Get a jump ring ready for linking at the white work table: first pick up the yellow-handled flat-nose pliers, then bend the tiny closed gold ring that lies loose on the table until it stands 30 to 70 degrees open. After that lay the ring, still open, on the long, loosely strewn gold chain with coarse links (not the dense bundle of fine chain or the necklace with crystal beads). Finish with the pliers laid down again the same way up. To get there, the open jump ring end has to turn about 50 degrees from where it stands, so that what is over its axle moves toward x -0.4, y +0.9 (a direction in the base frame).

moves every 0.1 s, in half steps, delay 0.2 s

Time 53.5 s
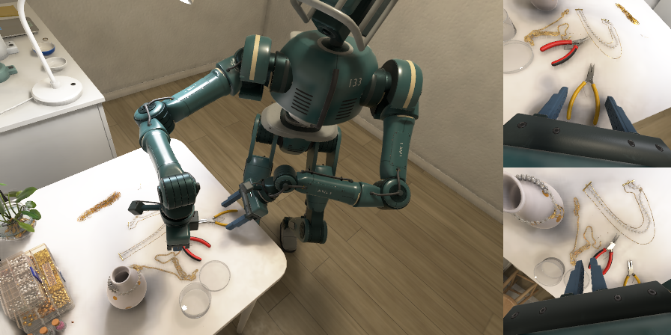C548 R476673339494600499478500598013e449634407 L503689374431571484478500598070e616655377

L529450507
R500500500 L526464504
L522474505
L519476504
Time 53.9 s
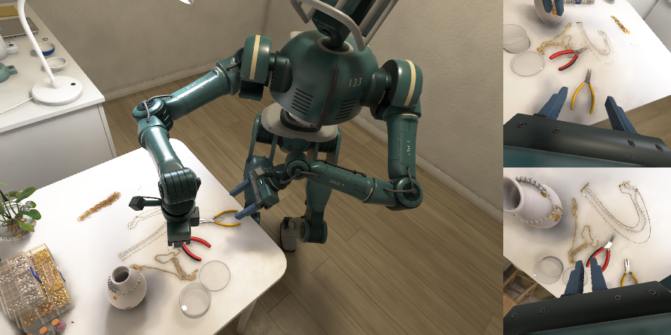C548 R476672339494600499478500598013e449634407 L508679376431571484478500598070e620650374

L513484503
hold
hold
hold
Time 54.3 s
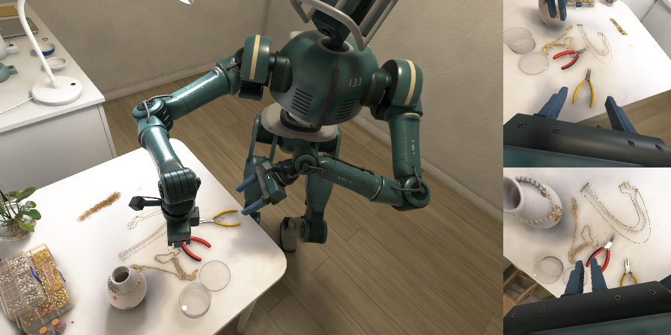C548 R476672339494600499478500598013e449634407 L512675376431571484478500598070e623648373

hold
hold
hold
hold
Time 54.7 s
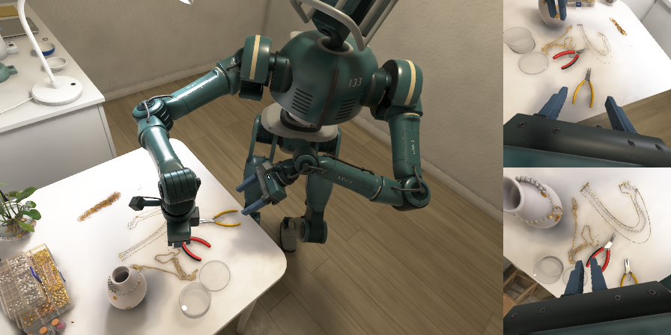C548 R476672339494600499478500598013e449634407 L512675376431571484478500598070e623648373

hold
hold
hold
hold
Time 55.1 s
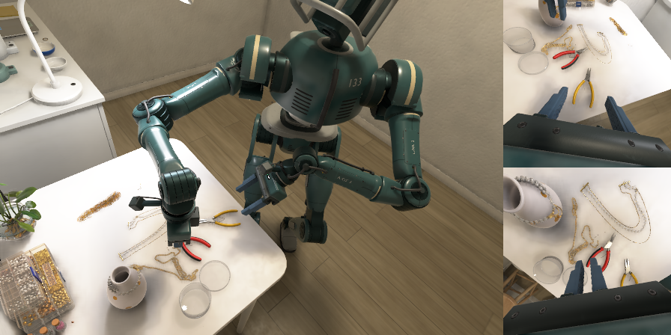C548 R476672339494600499478500598013e449634407 L512675376431571484478500598070e623648373

done
